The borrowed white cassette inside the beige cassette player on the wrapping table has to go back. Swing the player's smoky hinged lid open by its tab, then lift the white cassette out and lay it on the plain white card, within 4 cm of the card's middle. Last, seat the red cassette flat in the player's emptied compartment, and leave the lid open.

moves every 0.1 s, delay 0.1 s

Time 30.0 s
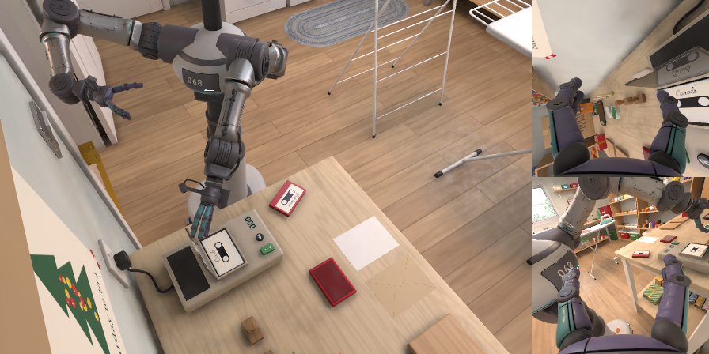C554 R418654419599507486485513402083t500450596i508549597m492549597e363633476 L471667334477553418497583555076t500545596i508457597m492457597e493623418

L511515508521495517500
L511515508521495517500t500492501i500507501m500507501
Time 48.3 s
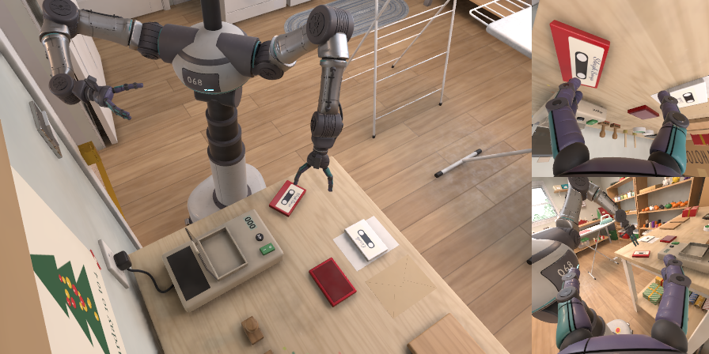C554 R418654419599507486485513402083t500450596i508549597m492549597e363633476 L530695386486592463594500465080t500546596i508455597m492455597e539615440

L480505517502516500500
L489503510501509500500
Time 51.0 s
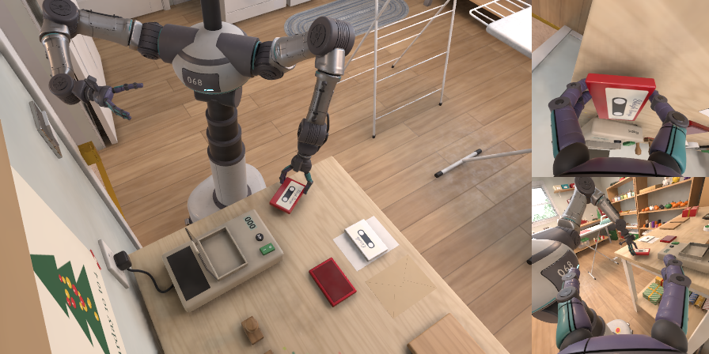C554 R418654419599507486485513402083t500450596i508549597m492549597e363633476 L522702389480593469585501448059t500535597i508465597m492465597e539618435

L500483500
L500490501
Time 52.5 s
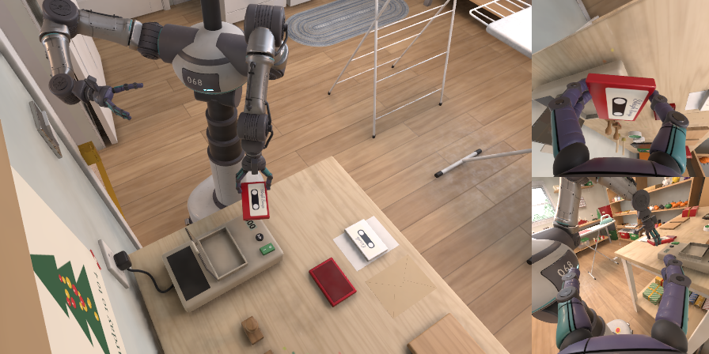C554 R418654419599507486485513402083t500450596i508549597m492549597e363633476 L489684370502596473598504520059t500535597i508465597m492465597e492614427

L456499473503477500500
L463502475501484500500
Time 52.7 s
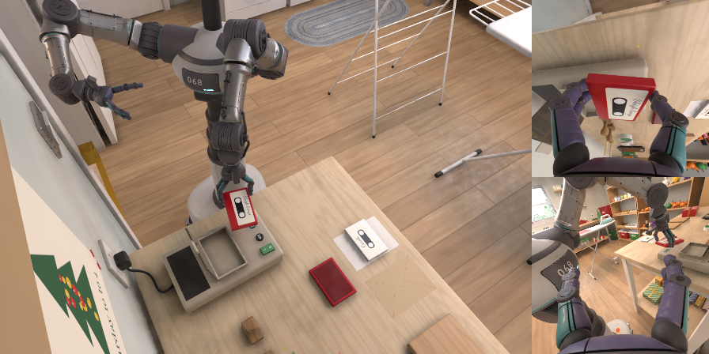C554 R418654419599507486485513402083t500450596i508549597m492549597e363633476 L479683364506597477592503538059t500535597i508465597m492465597e484622423

L471504477500490501500
L479504480500494501500
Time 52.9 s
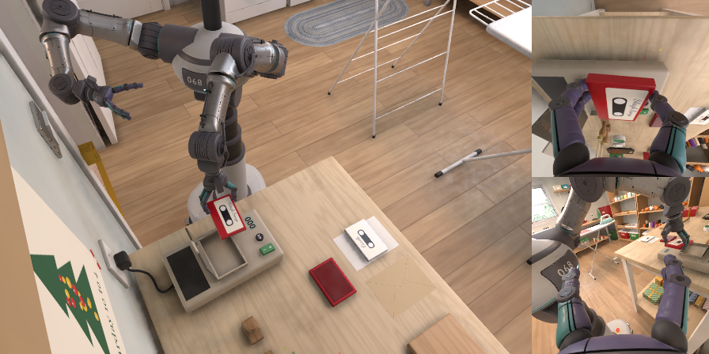C554 R418654419599507486485513402083t500450596i508549597m492549597e363633476 L471684359508597479588503547059t500535597i508465597m492465597e481630419

L485503485500497500500
L492501491
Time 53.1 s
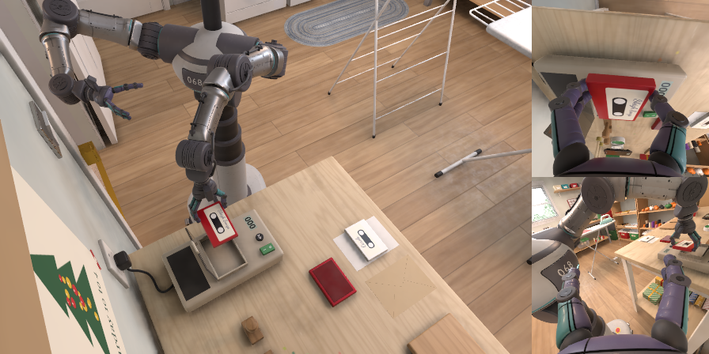C554 R418654419599507486485513402083t500450596i508549597m492549597e363633476 L467685355509598480586503551059t500535597i508465597m492465597e481637415

hold
hold
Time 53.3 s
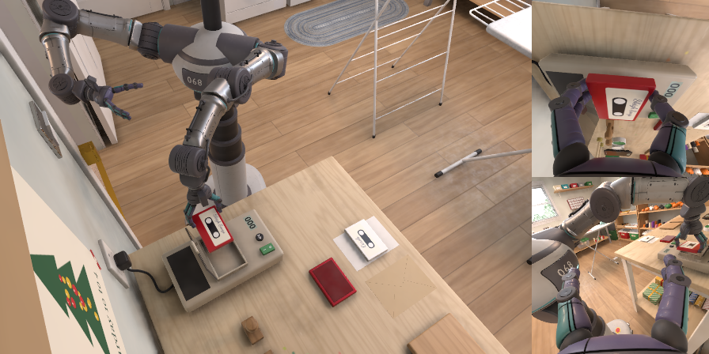C554 R418654419599507486485513402083t500450596i508549597m492549597e363633476 L466686353509597480586503551059t500535597i508465597m492465597e481639414

L500499500
hold
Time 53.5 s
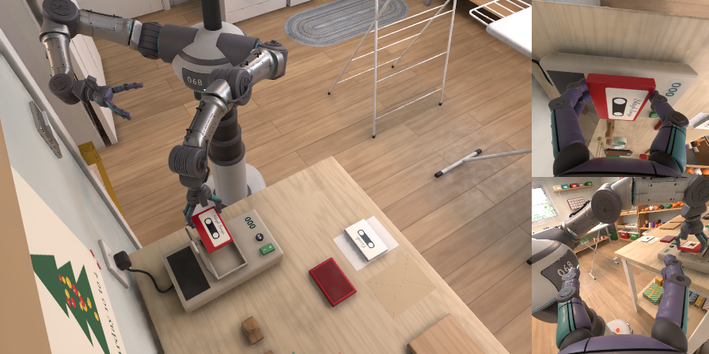C554 R418654419599507486485513402083t500450596i508549597m492549597e363633476 L466686353509597479586503551059t500535597i508465597m492465597e481639414

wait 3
L500505499
L500510498501500500500
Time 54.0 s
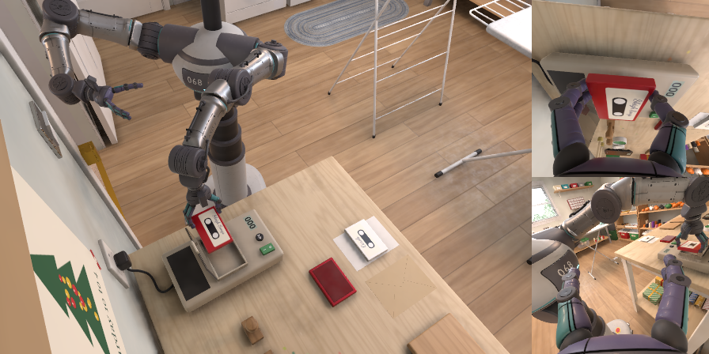C554 R418654419599507486485513402083t500450596i508549597m492549597e363633476 L466686353509597479586503551059t500535597i508465597m492465597e481640414

L501511498i500515499
L501510499501499500500
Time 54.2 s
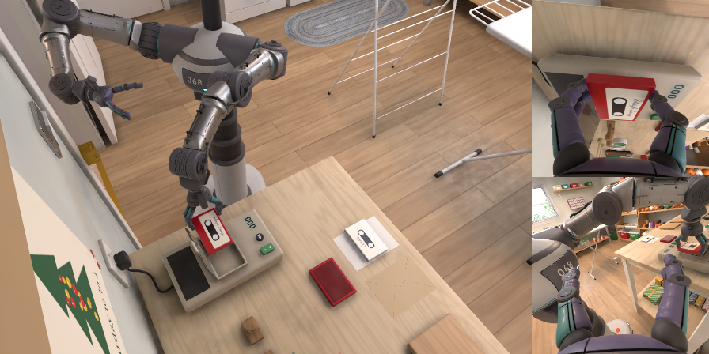C554 R418654419599507486485513402083t500450596i508549597m492549597e363633476 L466689353509598480586502551059t500535597i508465597m492465597e481642413

L500507499501499501500
L500505499501500501500t500483499i500511500m500513500
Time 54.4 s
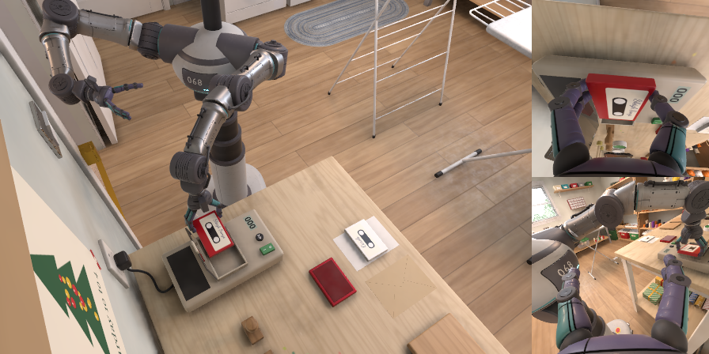C554 R418654419599507486485513402083t500450596i508549597m492549597e363633476 L466691352509598481586502552059t500535597i508465597m492465597e481644413

Lt500494500i500504500m500504500
Lt500501500i500500501m500499500
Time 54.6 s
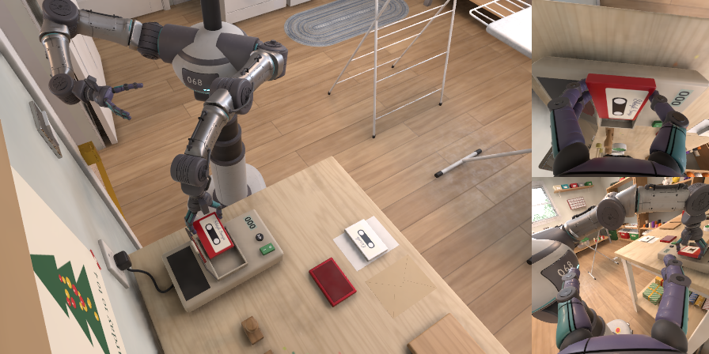C554 R418654419599507486485513402083t500450596i508549597m492549597e363633476 L466692352508598482586502552059t500535597i508465597m492465597e481645412

Li500499500
Lt500501500m500499500
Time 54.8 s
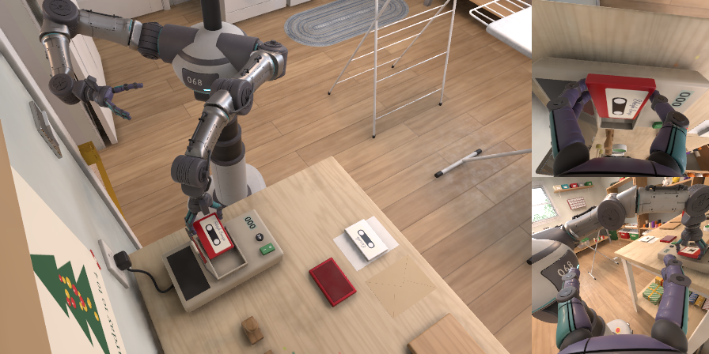C554 R418654419599507486485513402083t500450596i508549597m492549597e363633476 L466692352508598482586502551062t500536597i508463597m492463597e481645412

Li500499500
Lt500503500i500497500m500497500
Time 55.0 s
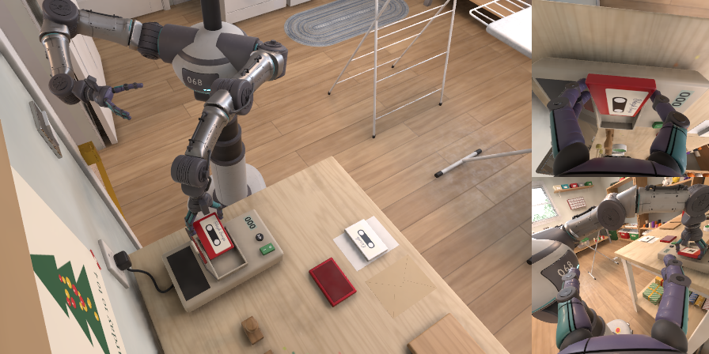C554 R418654419599507486485513402083t500450596i508549597m492549597e363633476 L466692352508598482586502551063t500537597i508463597m492463597e481645412

Lt500507500i500495500m500495500
Lt500506500m500495500
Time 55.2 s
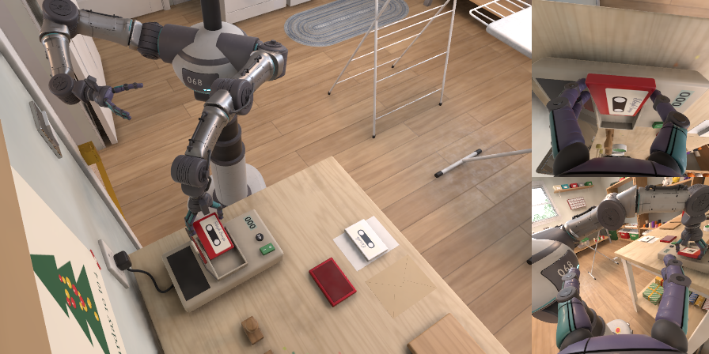C554 R418654419599507486485513402083t500450596i508549597m492549597e363633476 L466692352508598482586502551066t500538597i508461597m492462597e481645412

hold
hold
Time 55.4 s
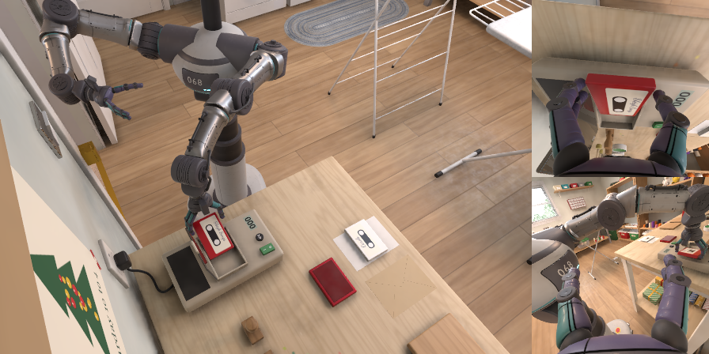C554 R418654419599507486485513402083t500450596i508549597m492549597e363633476 L466692352508598482586502551074t500543597i508458597m492458597e481645412

hold
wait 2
L497502508495500498500
